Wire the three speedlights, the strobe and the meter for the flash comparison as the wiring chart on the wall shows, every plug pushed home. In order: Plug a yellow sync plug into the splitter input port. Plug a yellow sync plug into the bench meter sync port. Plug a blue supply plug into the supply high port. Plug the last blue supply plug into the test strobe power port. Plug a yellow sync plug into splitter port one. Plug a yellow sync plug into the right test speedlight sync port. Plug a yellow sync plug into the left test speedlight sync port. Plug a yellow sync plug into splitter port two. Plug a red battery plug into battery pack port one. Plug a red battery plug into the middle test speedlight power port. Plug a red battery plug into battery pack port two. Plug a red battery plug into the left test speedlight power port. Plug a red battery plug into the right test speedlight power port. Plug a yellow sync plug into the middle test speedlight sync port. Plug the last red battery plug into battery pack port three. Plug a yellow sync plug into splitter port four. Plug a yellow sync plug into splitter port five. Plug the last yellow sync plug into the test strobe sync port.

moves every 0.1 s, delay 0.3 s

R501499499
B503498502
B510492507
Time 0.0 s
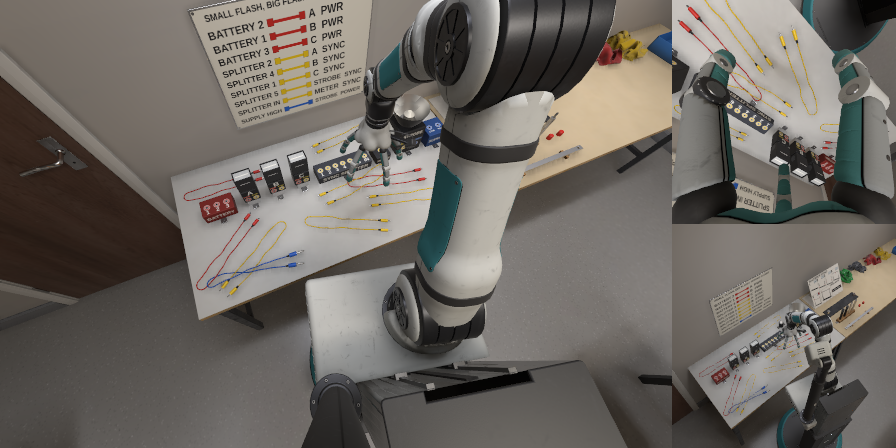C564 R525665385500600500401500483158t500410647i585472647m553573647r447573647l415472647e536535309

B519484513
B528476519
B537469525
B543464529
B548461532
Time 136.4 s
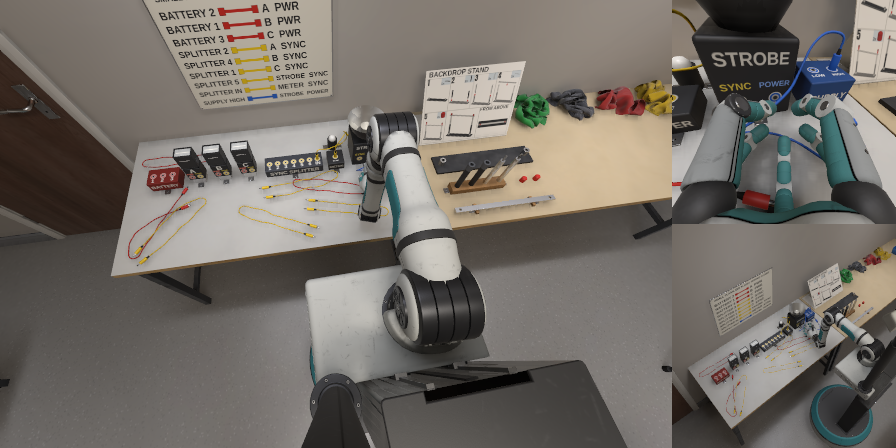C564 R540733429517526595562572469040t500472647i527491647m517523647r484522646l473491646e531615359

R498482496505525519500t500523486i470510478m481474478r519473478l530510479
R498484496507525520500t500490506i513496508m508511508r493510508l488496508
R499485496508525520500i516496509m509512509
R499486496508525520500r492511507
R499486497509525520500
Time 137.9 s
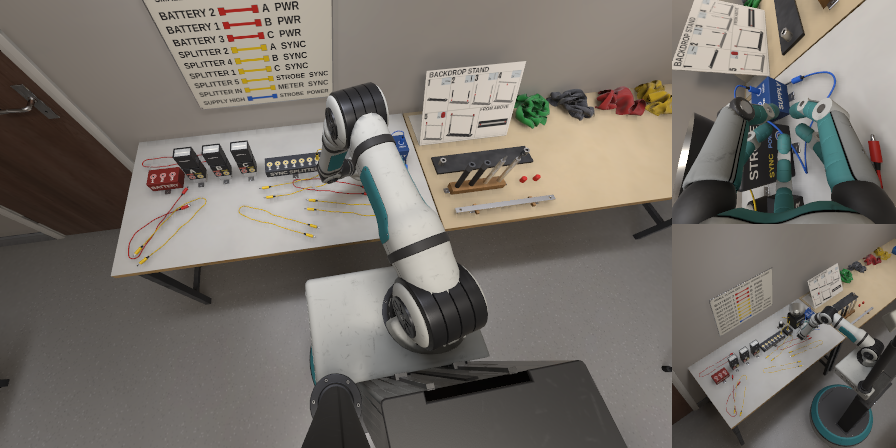C564 R539715422573549547442581507031t500477647i523493647m514519646r486520646l478493647e510593351

R501491497510524518500
R501492497511524517500
R502491497511525517500
R501492497510525517500
R502492498509525516500
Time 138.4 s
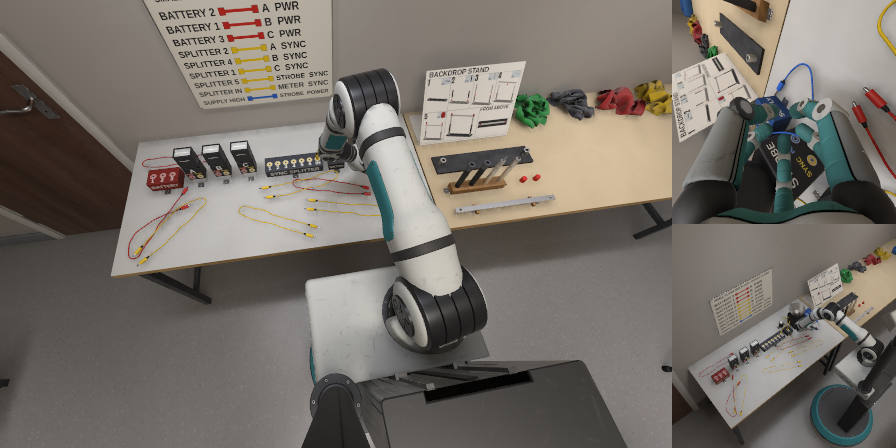C564 R539712420571564528431556546031t500477647i523493647m514519646r486520646l478493647e514585350

R502492498509526516500
R502493497509526516500
R502493496509526515500
R502493496508527515500
R501493497508527515500
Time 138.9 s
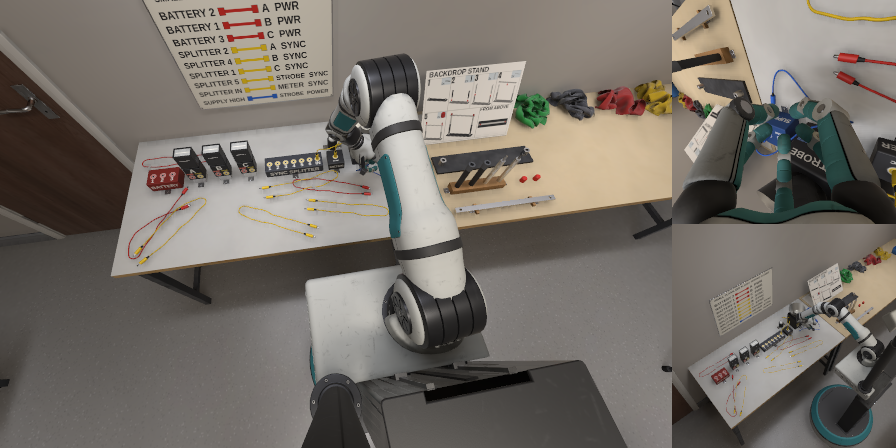C564 R539708419558580512449525583031t500477647i523493647m514519646r486520646l478493647e521578349

R502494497507527514500
R502495497506528514500
R502495496506528514500
R502495497506528513500
R502496496505528513500
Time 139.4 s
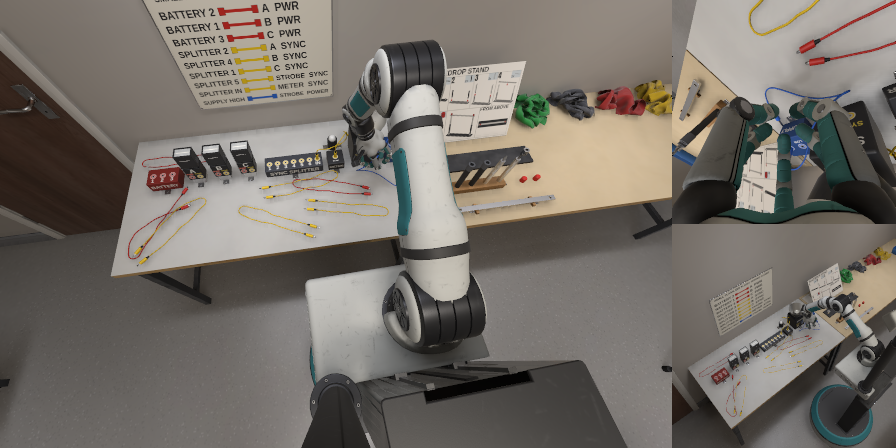C564 R538705417535594501498500600031t500477647i523493647m514519646r486520646l478493647e528572347

R502497496504529513500
R502498497504528512500
R502500497503523510500
R501500497502517507500
R500499499501509504500
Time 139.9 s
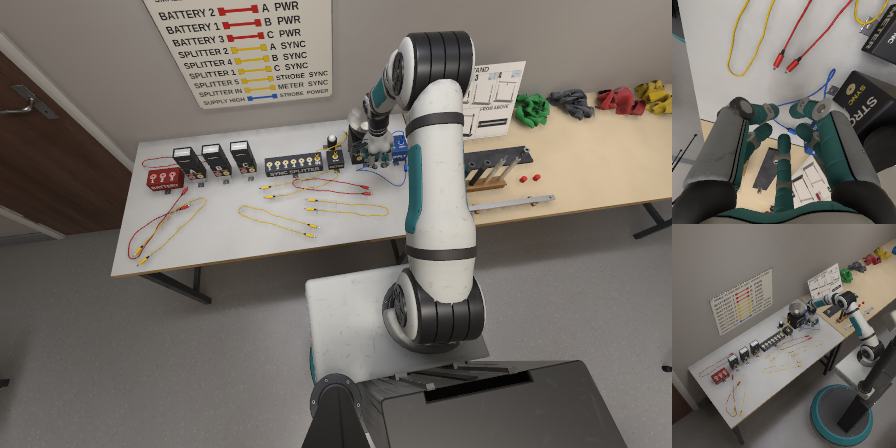C564 R538704415511599498550496587031t500477647i523493647m514519646r486520646l478493647e536568346

R501499499
hold
hold
hold
hold
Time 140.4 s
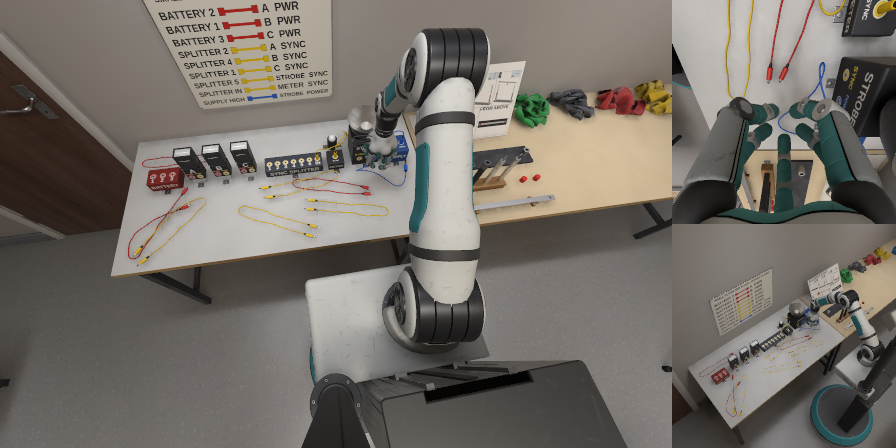C564 R538704415500600500571500571031t500477647i523493647m514519646r486520646l478493647e540567345

R500499498
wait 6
R507499499500493500500t500504500i496501500m498498500r502497500l504501500
R515501500501485500500t500505500i495501500m498497500r503496500l505502500
R524510501501477500500t500505500i495501500m498496500l505502500
R531522502500471500500t500505500i494502500m497496500r503496500l505502500
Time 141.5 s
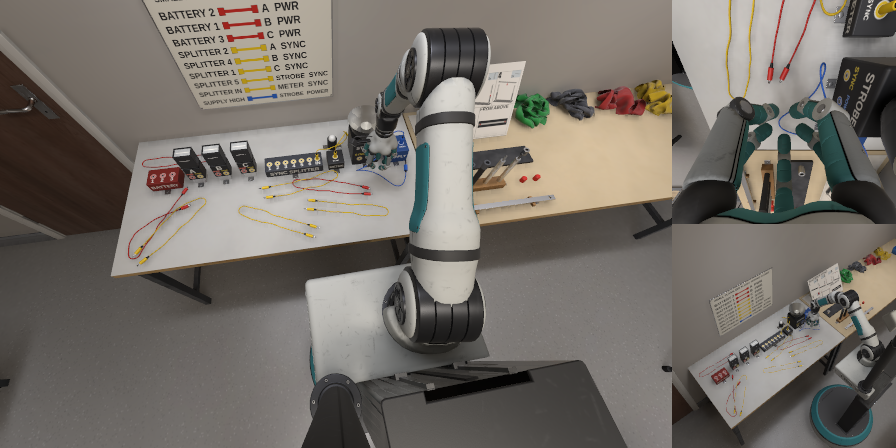C564 R538704415500600500571500571031t500477647i523493647m514519646r486520646l478493647e540567345

R536532502500469500500t500505500i495502500m497496500r503496500l505502500
R537537503500468500500t500505500i494502500m497496500r503496500l506502500
R536542502500468499500t500505500i494502500m497496500r503496500l506502500
R533545502500469499500t500505500i494502499m497496500r503495500l506502499
R524540501500475500500t500506500i494502499m497496500r503495500l506502499
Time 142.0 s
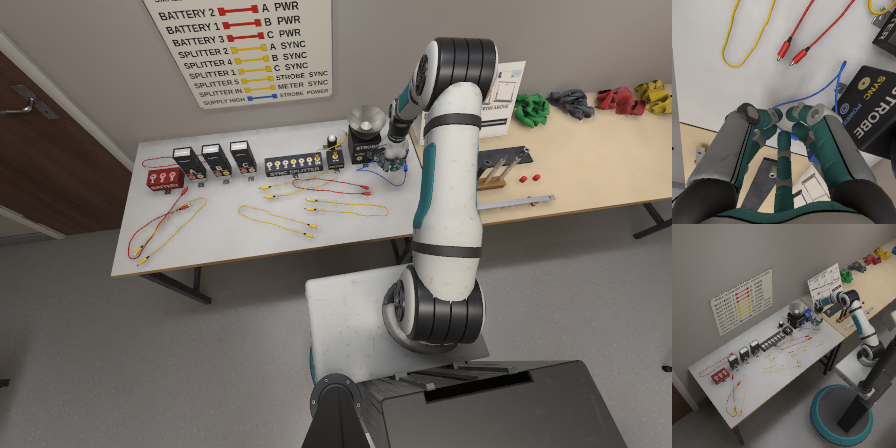C564 R551712416500600500535500594018t500484647i516495647m510514647r490514647l484495647e547573348

R516529500500483500500t500506499i492502501m497496500r503495499l508502501
R507515499t500507499i492502501m496495499r504494500l508502501
R502504499501498499500m495493501r505493501
Rt500505498m495492501r505492500
Rt500509495i488503495m495492494r505492493l512503495
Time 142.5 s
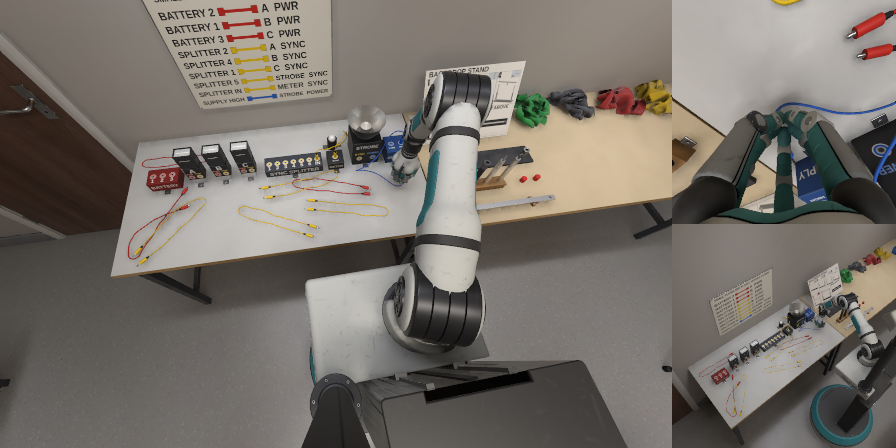C564 R565734417499600499487501599007t500490648i511497649m507510648r493510648l490497649e555591355

Rt500509496i489503496m495493493r505492493l511503496
Ri489504495r505493493l511504495
R500503499t500509495
R500511499t500507496i491503496r505492496l509503496
R500517498t500507496r506492496
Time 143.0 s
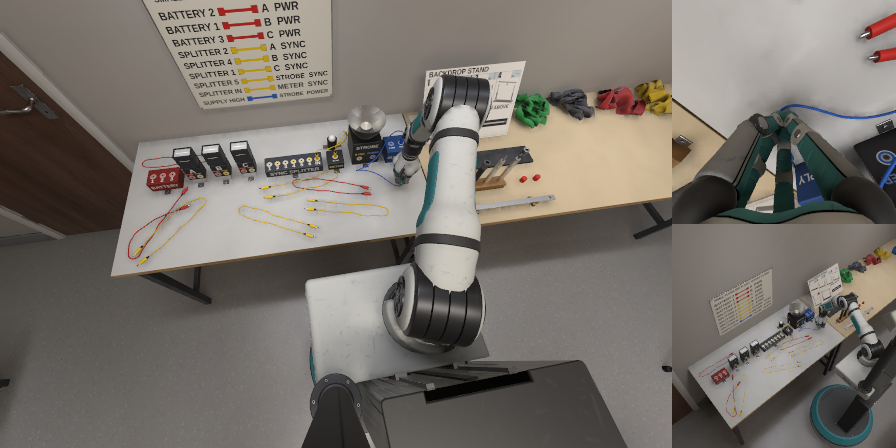C564 R566735417500600500485500599005t500490649i509497651m506509650r494509650l491497651e555592355

R500515499i491503495m494492495r507491495l510503495
R501510499t500511494i485505492m492488492r509487492l515505492
Rt500523484i466511477m482475478r519473477l534511477
R501504497t500533474i452515458m474465461r526464460l548515458
R502504491500499501500t500535471i449516451m473463456r527462454l551516451
